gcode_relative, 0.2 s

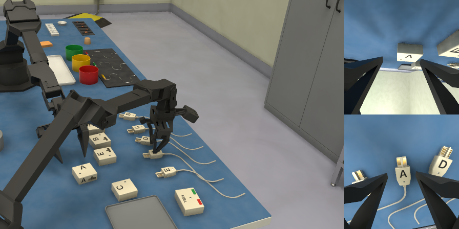R 495 -125 43, -8 1 -100, 9 100 1, 50. L 244 -155 53, 23 -69 -68, 95 31 0, 66. Camera 172 -1126 751, 30 82 -49, 95 -29 10

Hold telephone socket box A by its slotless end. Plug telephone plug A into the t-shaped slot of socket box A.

T1 G91 G1 X6.6 Y3.7 Z-2.1 A0.2 B0.2 C2.4 S50.0
T2 G91 G1 X0.2 Y-0.4 Z-0.2
